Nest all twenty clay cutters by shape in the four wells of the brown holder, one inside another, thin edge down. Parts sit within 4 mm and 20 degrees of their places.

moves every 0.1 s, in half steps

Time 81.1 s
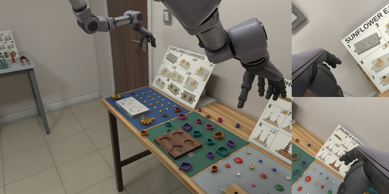C526 R575571399500600500585500553096t515488623i526605624m505606625r484606622l460602603e501485337 L500582623500600500415500447096t515512623i526395624m505394625r484394622l460398603e425532551

hold
Rm500498500
Rm500481499r501490501l500498501
Rm500456485r504458494l505476507
Rm500444462r505437467l511447495
Ri500499500m500458456r504448447l512439467
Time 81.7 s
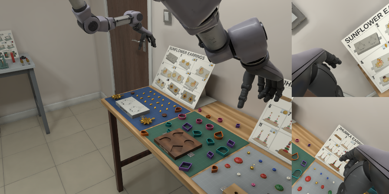C526 R575571399500600500585500553081t515488623i526605624m505562610r488564615l466576610e501485337 L500582623500600500415500447096t515512623i526395624m505394625r484394622l460398603e425532551

Rm500481468r501476456l507460453
Rr500495478l502488465
Ri500501500m500499493r500499493l499502484
Ri500499501m500500495r500500495l500501494
R504498498500496503500t500503501i499492501l500500496
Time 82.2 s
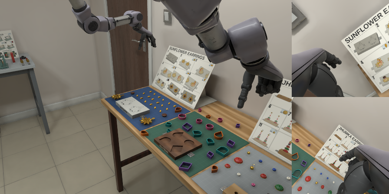C526 R575571399500600500585500553071t515488623i526604625m505544575r489539567l473538561e501485337 L500582623500600500415500447096t515512623i526395624m505394625r484394622l460398603e425532551

R508496494498490509500t500507501i499488501
R517496486496482515500t500510501i499488500
R524494481493478518500t500511501i499489500
R525492482494474521500t500510500i499490500
R525490482491470524500t500511500i499489500
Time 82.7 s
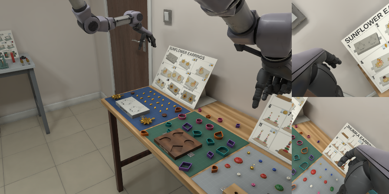C526 R580569395487599495575513565049t515501625i524587626m505544574r489540566l473537559e508483339 L500582623500600500415500447096t515512623i526395624m505394625r484394622l460398603e425532550

R528490482488464527500t500511500i499489500
R532488480486460530500t500511500i499489500
R533488478482456532500t500511500i499489500
R536488475476452532500t500509500i500495500
R532490480476456529500t500508500i500496500
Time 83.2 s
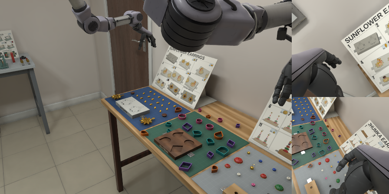C526 R589566388466589470534541585024t515518625i523571626m505544574r489540566l473537559e518509362 L500582623500600500415500447096t515512623i526395624m505394625r484394622l460398603e425532550

R523492488479466522500t499500500
R512496492484480513500t500500499i500494499m500500499r500500498l500500499
Rt500501500i500499500m500499500r500501500l500501500
Rt500505500m500500501
Rm500500501r500500501l500500501
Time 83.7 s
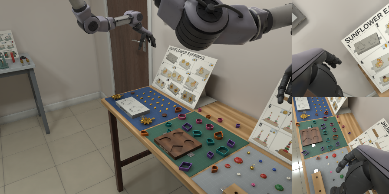C526 R591565386464584459520550585020t515521624i522568626m505543574r489540566l473538559e527513378 L500582623500600500415500447096t515512623i526395624m505394625r484394622l460398603e425532550

Ri500498500m500501500
R498500499500500500500t500502500i500501500 B502503505
Ri500501500 B507513518
B514526536
B519538551
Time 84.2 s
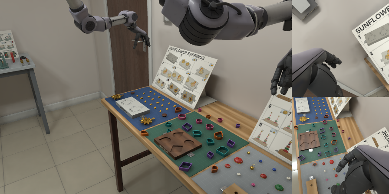C526 R594564400466584457515550585017t515524624i522569626m505544574r489540566l473538560e530513389 L491583631500600500418500443096t515512623i526395624m505394625r484394622l460398603e420532556

B522544560
B522545561
B519538553
B514529540
B508515522
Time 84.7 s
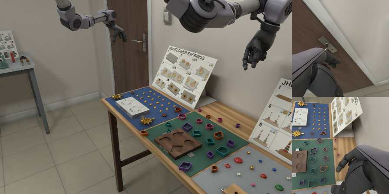C526 R597565461476584451497550587017t515524624i522569626m505544574r489540566l473538560e538513434 L448582666500600500432500427096t515512623i526395624m505394625r484394622l460398603e396532575

hold
hold
hold
hold
hold
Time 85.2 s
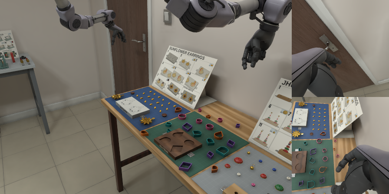C526 R598565460476584451497550587017t515524624i522569626m505544574r489540566l473538560e538513435 L448582665500600500432500427096t515512623i526395624m505394625r484394622l460398603e395532576

hold
R500502500 L500502500
R500510500e500510500 L500510500e500510500
R500524500e500524500 L500524500e500524500
R500538500e500538500 L500538500e500538500
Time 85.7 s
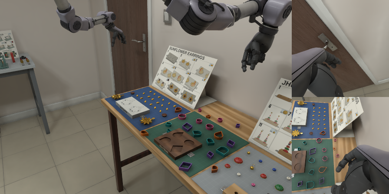C526 R598568460476584451497550587017t515524624i522569626m505544574r489540566l473538560e538515435 L448586665500600500432500427096t515512623i526395624m505394625r484394622l460398603e395534576

R500548500e500544503 L500548500e501542498
R500552500e499546504 L500552500e503544500
R500548500e499544502 L500548500e501542498
R500542500e500542500 L500542500e500542500
R500540500e500542500 L500542500e500542500
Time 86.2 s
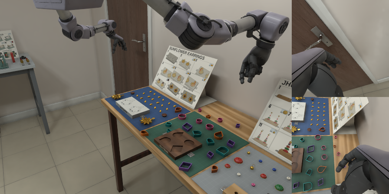C526 R598582460476584451497550587017t515524624i522569626m505544574r489540566l473538560e538527436 L448599665500600500432500427096t515512623i526395624m505394625r484394622l460398603e395546576

R500540500e500540500 L500540500e500542500
R500540500e500540500 L500538500e500540500
R500540500e500540500 L500540500e500540500
R500532500e501538498 L500534500e497540500
R500520500e502530494 L500520500e496534502
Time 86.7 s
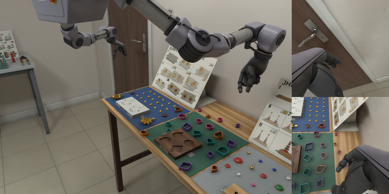C526 R598591460476584451497550587017t515524624i522569626m505544574r489540566l473538560e538538436 L448609665500600500432500427096t515512623i526395624m505394625r484394622l460398603e395557576

hold
hold
hold
hold
R500500500
R499502504t500503500i500496500
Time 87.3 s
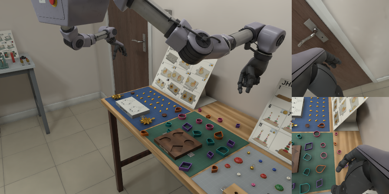C526 R598592460476584451497550587017t515524624i522569626m505544574r489540566l473538560e538540435 L448609665500600500432500427096t515512623i526395624m505394625r484394622l460398603e395559576

R494504511504502498500t500504499i499496499m500499499r500500499l500500499
R487510523509506495500t500501500i500499500m500499500r500500499
R481520536515510491500t500501500i500499500
R474530548518512491500t500502500i500497500m500500499r500500499l500500499
R471538554522514489500t501500500i500499500m500501500r500500501l500500501
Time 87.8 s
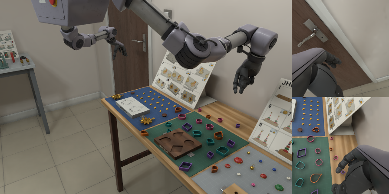C526 R594596468478589460505542591012t515527624i522565625m505543574r489540565l473538559e534542430 L448609665500600500432500427096t515512623i526395624m505394625r484394622l460398603e395559576

R470546556520514488500t500501500r500500501l500500501
R470552553520514488500m500500501
R468558554521514487500
R468564554520514485500
R470570556520514485500
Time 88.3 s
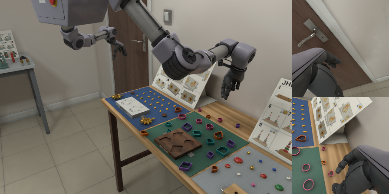C526 R586610483485597480521523595011t515528624i522565625m505544574r489540566l473538560e523551426 L448609665500600500432500427096t515512623i526395624m505394625r484394622l460398603e395559576

R469578557520514485500
R468586554518514484500
R470590553517512483500
R472582547515510484500
R479564535512508489500
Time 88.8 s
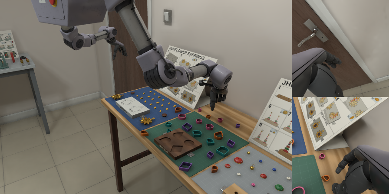C526 R579630497495600496533505594011t515528624i522565625m505543574r489540566l473538560e508563435 L448609665500600500432500427096t515512623i526395624m505394625r484394622l460398603e395559576

R490538518506506492500t500499500
R496516507
hold
hold
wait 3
R501500498
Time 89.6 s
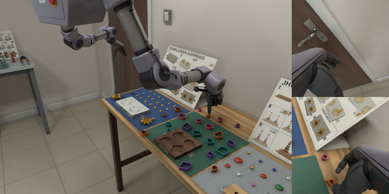C526 R577637501500600500536500593012t515527624i522565625m505543574r489540566l473538560e505565437 L448609665500600500432500427096t515512623i526395624m505394625r484394622l460398603e395559576

hold
hold
hold
R503518500
R503534500
R500534500
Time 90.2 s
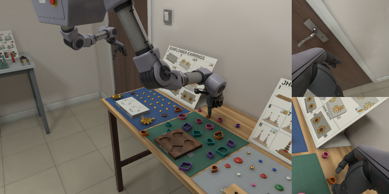C526 R578641501500600500536500593012t515527624i522565625m505543574r489540566l473538560e505565439 L448609665500600500432500427096t515512623i526395624m505394625r484394622l460398603e395559576

R500524500
R500516500
R500510500t500502500i500499500
Rt500505500i500495500
hold
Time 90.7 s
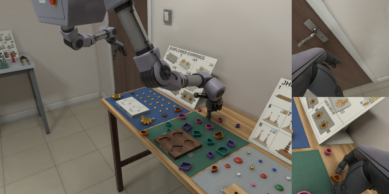C526 R578645501500600500536500593011t515528624i522565626m505543574r489540566l473538560e506565442 L448609665500600500432500427096t515512623i526395624m505394625r484394622l460398603e395559576

Rt500504500i500495500
Rt500504500i500495500
Rt500502500i500497500
Rt501503499i500497499m500500499r500500499l500500499
Rm500500497r500500497l500500498
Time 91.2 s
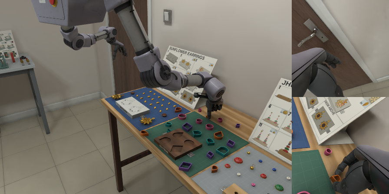C526 R578645501500600500536500593005t515532625i522560626m505543574r489540566l473538560e506565442 L448609665500600500432500427096t515512623i526395624m505394625r484394622l460398603e395559576

R500498500t501506499i500495499l500500497
R500484500t500505499m500500497r500500497
R498468499500502500500
R495462493500508500500
R489464488500518500500
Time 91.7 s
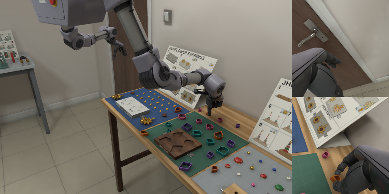C526 R577639500500600500539500592004t514533624i522560626m505544570r489540562l473538557e504565438 L448609665500600500432500427096t515512623i526395624m505394625r484394622l460398603e395559576

R474472478500538500500
R461480468500554500500i500495498m500500499r500501499l500501499
R452488464500564500500
R452496461501568498500
R452500461501568498500
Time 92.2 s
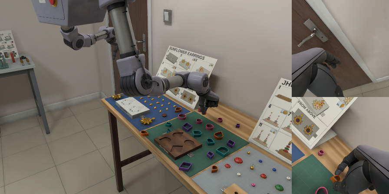C526 R569634493500600500574500568004t514533624i521559626m505544570r489541561l473538556e486568428 L448609665500600500432500427096t515512623i526395624m505394625r484394622l460398603e395559576

R452500461498568499500
R453500459498570499500
R452502461500570500500
R453502459500568500500
R453502459498566499500
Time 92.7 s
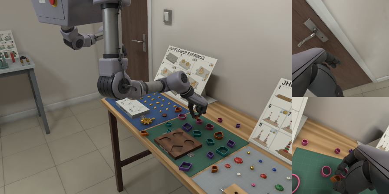C526 R555634481500600501600500505004t514533624i521559626m505544569r489541561l473539556e468569429 L448609665500600500432500427096t515512623i526395624m505394625r484394622l460398603e395559576

R453502459497568500500 L500500500
R452504461499570502500t502505499
R454504462499568502500
R452504461499568502500
R450504459499568502500
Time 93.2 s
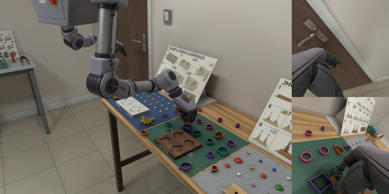C526 R544634471500600501587500450004t515533625i522559626m505544569r489541561l473539556e458569434 L448609665500600500432500427096t515512623i526395624m505394625r484394622l460398603e395559576

R450504459497568500500
R453504459497568500500
R455506460499566502500
R463506470499552502500
R477504481499534502500
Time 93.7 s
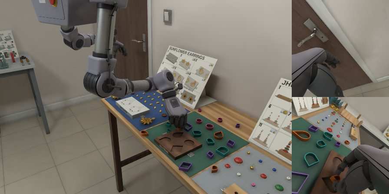C526 R531635460501600500539500408004t515533625i522559626m505544569r489541561l473539556e456569436 L448609665500600500432500427096t515512623i526395624m505394625r484394622l460398603e395559576

R488502493500518503500
hold
R498502499499500502500
hold
hold
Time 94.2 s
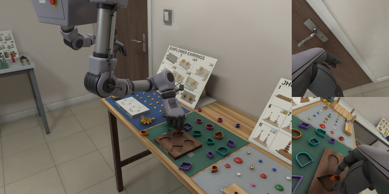C526 R529635459500600500532500405004t515533625i522559626m505544569r489541561l473539556e456569436 L448609665500600500432500427096t515512623i526395624m505394625r484394622l460398603e395559576

R502504501499498502500
R502510501497496500500
R500518500
R498526499
R501526498
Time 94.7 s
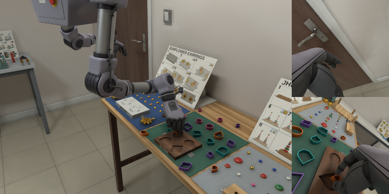C526 R529639458500600499534499406004t515533625i522559626m505544569r489541561l473539556e457569437 L448609665500600500432500427096t515512623i526395624m505394625r484394622l460398603e395559576

R503520500
R502510501
R500504500
hold
hold
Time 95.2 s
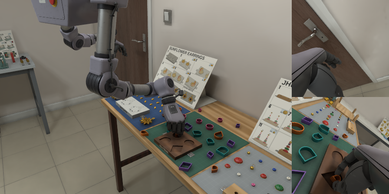C526 R530642459500600499534499406004t515533625i522559626m505544569r489541561l473539556e458570437 L448609665500600500432500427096t515512623i526395624m505394625r484394622l460398603e395559576

hold
Rt501502499i500497499
Rt500499500i500499500
Ri500501500
hold
Rt500499500i500501500
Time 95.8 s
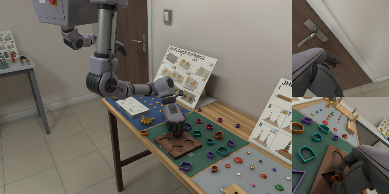C526 R530642458500600499534499406006t515531625i522560626m505544569r489541561l473539556e458570437 L448609665500600500432500427096t515512623i526395624m505394625r484394622l460398603e395559576

Ri500502500
Rt500495500i500504500
Rt500496500i500505500
Rt500497500
Ri500505500
R499494502t500497500i500505500
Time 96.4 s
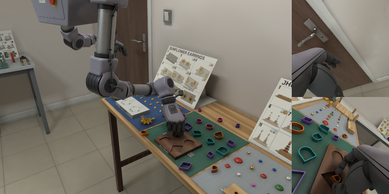C526 R529642458500600499534499406009t515529624i522563625m505544569r489541561l473539556e458570437 L448609665500600500432500427096t515512623i526395624m505394625r484394622l460398603e395559576

R500480500i500506501
R507470501m500500502r500500502l500500501
R520468504500498500500t501500500i500499500m500500503r500499503l500499502
R544472513500492500500t500501500m500500504r500499504l500499503
R574476520500488500500
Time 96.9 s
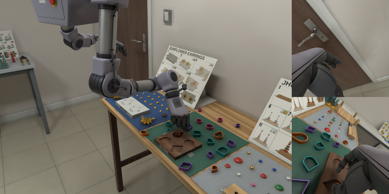C526 R536634460500600499537499407013t515527624i522566626m505543573r489540565l473538558e460570437 L448609665500600500432500427096t515512623i526395624m505394625r484394622l460398603e395559576

R595482523500486500500i500499500
R606488525500484500500m500500501r500500501l500500501
R606496525500482500500
R606500525501482498500
R605500524501482498500
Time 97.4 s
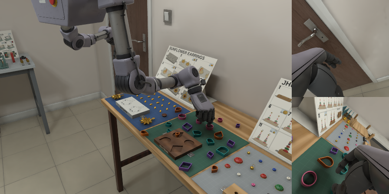C526 R561633466500600499550499413012t515527624i522566626m505543574r489540566l473538559e482571442 L448609665500600500432500427096t515512623i526395624m505394625r484394622l460398603e395559576

R603502525500482500500
R603506525500484500500
R605508527501484498500
R603512525501482498500
R605514527501482498500
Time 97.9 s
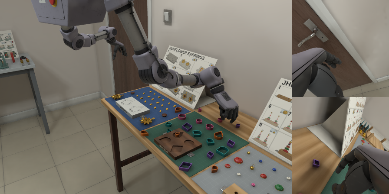C526 R592635474500600499564500424012t515527624i522566626m505543574r489540566l473538559e504567454 L448609665500600500432500427096t515512623i526395624m505394625r484394622l460398603e395559576

R590512522501486498500
R564510516501490498500
R535508508500492500500
hold
R502502501
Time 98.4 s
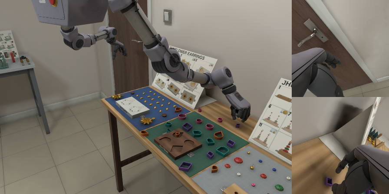C526 R605637477499600500570500428012t515527624i522566626m505543574r489540566l473538559e517560464 L448609665500600500432500427096t515512623i526395624m505394625r484394622l460398603e395559576

hold
hold
R503510503
R505518507
R505520507501500498500
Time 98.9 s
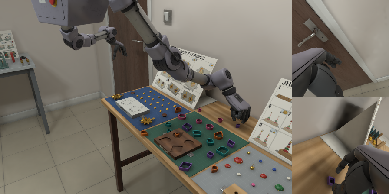C526 R605639477500600500570500428012t515527624i522566626m505543574r489540566l473538559e518559467 L448609665500600500432500427096t515512623i526395624m505394625r484394622l460398603e395559576

R502520504
R500522500
R500520500
R500514500
R498510499t500501500i500498500
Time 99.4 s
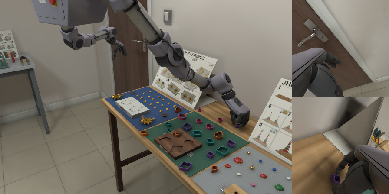C526 R606644478500600500570500428012t515527624i522566626m505543574r489540566l473538559e521556471 L448609665500600500432500427096t515512623i526395624m505394625r484394622l460398603e395559576

Rt500504500i499495500
hold
Rt500504500i499495500
R500500500t500504500i499495500
Rt500504500i499495500
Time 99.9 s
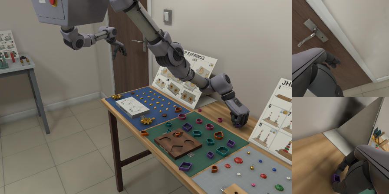C526 R606645478500600500570500428005t515532625i522560626m505543574r489540566l473538559e521556472 L448609665500600500432500427096t515512623i526395624m505394625r484394622l460398603e395559576

Rt501502500i500497499
Rt501503499i500496498m500500498r500500498l500500498
R500498500m500500497r500500497
R500484500i500497499m500500497l500500497
R498468499m500500497r500501498
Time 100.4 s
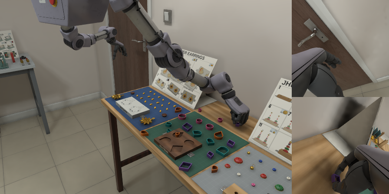C526 R606642478500600500570500428005t515532624i521559626m505543571r489540563l473538557e520557470 L448609665500600500432500427096t515512623i526395624m505394625r484394622l460398603e395559576

R486464491498498499500
R470466483
R437474466499496502500
R408480451500492503500
R389490440502492501500
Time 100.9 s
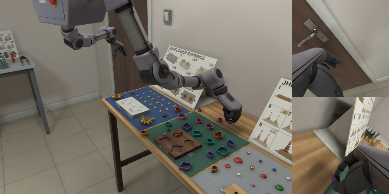C526 R590634470500600500573500431005t515532624i522559626m505543570r489541562l473538556e505566450 L448609665500600500432500427096t515512623i526395624m505394625r484394622l460398603e395559576

R387496439500492500500
R387500439500492500500
R389502440500492503500
R386502437500492503500
R390502438500492500500
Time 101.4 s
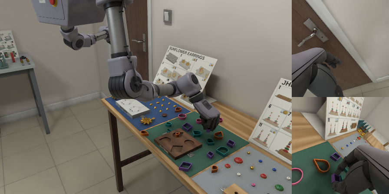C526 R560634453500600500578500437005t515532624i522559626m505543570r489541562l473538556e480567423 L448609665500600500432500427096t515512623i526395624m505394625r484394622l460398603e395559576

R386504437500492500500
R387506439500492500500
R387506439502492501500
R393506441502492501500
R420504455
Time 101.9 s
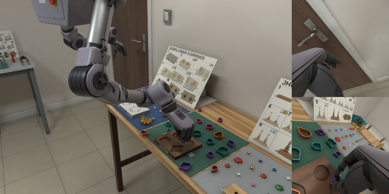C526 R531635437500600500582500443005t515532624i522559626m505543570r489541562l473538556e455555404 L448609665500600500432500427096t515512623i526395624m505394625r484394622l460398603e395559576

R444504470499496502500
R475502487
R493500496
hold
hold
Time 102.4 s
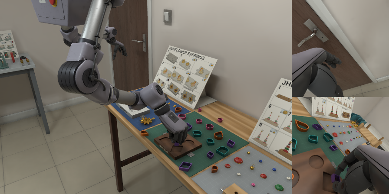C526 R526635435500600500583500444005t515532624i522559626m505543570r489541562l473538556e449551401 L448609665500600500432500427096t515512623i526395624m505394625r484394622l460398603e395559576

R500504500502502501500
R501508498502504501500
R503516500
R502526501
R499526502
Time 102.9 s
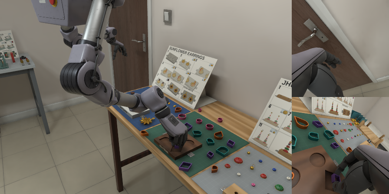C526 R526639435499600500582501442005t515532624i522559626m505543570r489541562l473538556e450552403 L448609665500600500432500427096t515512623i526395624m505394625r484394622l460398603e395559576

R500520500
R501512498
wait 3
Rt500501500i500498500
Rt500501500i500499500
Rt500499500i500501500
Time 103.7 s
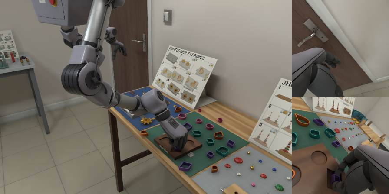C526 R526642435499600500582501442005t515531625i522559626m505543570r489541562l473538556e450553404 L448609665500600500432500427096t515512623i526395624m505394625r484394622l460398603e395559576

hold
Rt500499500i500502500
Rt500498500
Rt500496500i500503500
Rt500498500i500504500m500500502r500500502l500500501
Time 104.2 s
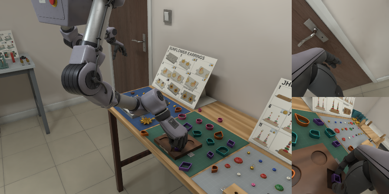C526 R526642435499600500582501442009t515529624i522562626m505543570r489541562l473538556e450553404 L448609665500600500432500427096t515512623i526395624m505394625r484394622l460398603e395559576

Rm500500503r500499502l500500502
Ri500503500
R500494500i500503500
R500480500i500503500
R507470498500502500500t500497500i500504500
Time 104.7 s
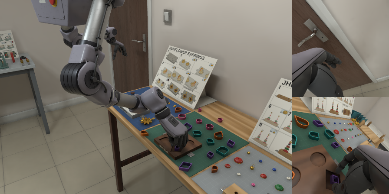C526 R526639435500600500582501442011t515528624i522566626m505543572r489540564l473538558e450552403 L448609665500600500432500427096t515512623i526395624m505394625r484394622l460398603e395559576

R521470494500506500500m500500501r500500501l500500501
R549474488500514500500t500497500
R581480481500524500500m500500501
R604490474498530499500m500500501r500500501
R614506472498532499500
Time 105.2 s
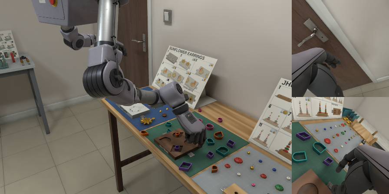C526 R542634430500600500571500430016t515525624i522568626m505543574r489540565l473538559e467553399 L448609665500600500432500427096t515512623i526395624m505394625r484394622l460398603e395559576

R596516475500528500500
R569514482500522500500
R539510488498512499500
R514506496498506499500
R503502500
